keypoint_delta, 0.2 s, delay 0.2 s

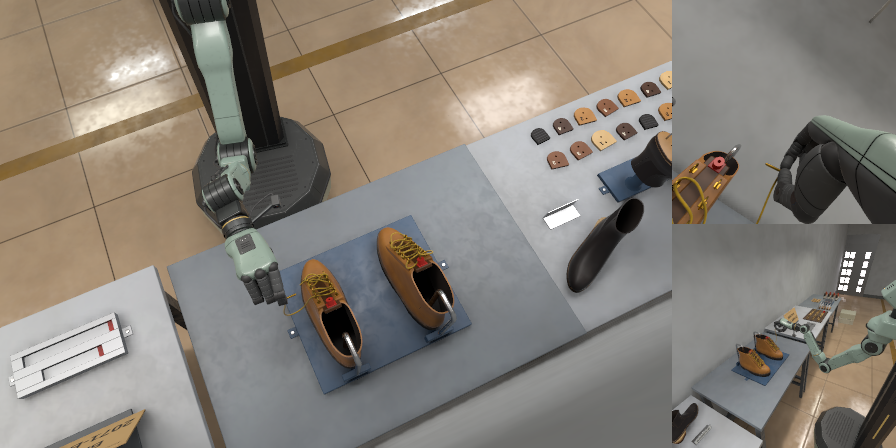R -128 996 248, 34 64 -69, 26 -77 -59, 0, tips 22 48 129, 25 65 131, 8 53 79, -13 51 70. Camera 1236, -2 92 39, 100 2 0

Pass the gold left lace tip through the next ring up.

R559551532457481468456479471t500503499i501495497m500501499r500500500
